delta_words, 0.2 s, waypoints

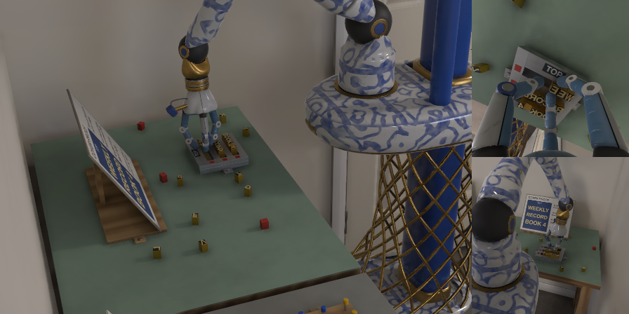R -127 947 1729, 4 99 -15, -24 15 96, 25, tips 0 -21 146, 18 10 147, -17 10 146. Base. Camera 990, -2 50 87, 100 5 0

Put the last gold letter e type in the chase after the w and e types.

R right 1 away 1 tipaway 0 open 6t500500500i499500500m492504503 B500500500
